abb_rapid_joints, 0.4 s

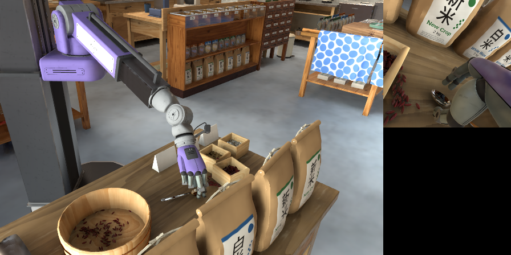R joints 47 71 151 -30 -34 47, 510 -558 705, 6 -9 -99, 28 -96 10, 43, tips 15 19 122, 24 77 123, 6 77 123, -9 31 79, -18 32 71. Torso joints 603. Camera 441 -1275 1300, 5 88 -47, 100 -4 3
MoveAbsJ [47.5,70.5,150.7,-29.9,-33.8,46.5], vmax, fine, tool0;
g_MoveTo 43.3;
Set_thumb [15.2,18.6,122.1];
Set_index [23.7,77.0,123.1];
Set_middle [6.5,76.9,122.8];
Set_ring [-8.5,30.9,78.7];
Set_little [-18.3,32.2,70.5];
Set_torso [602.7];

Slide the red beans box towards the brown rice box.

MoveAbsJ [47.5,69.7,154.1,-30.4,-33.1,47.2], vmax, fine, tool0;
Set_thumb [15.3,18.1,122.2];
Set_index [23.3,76.8,123.1];
Set_middle [6.5,77.1,123.0];
Set_ring [-8.6,30.8,78.4];
Set_little [-17.9,32.4,71.0];
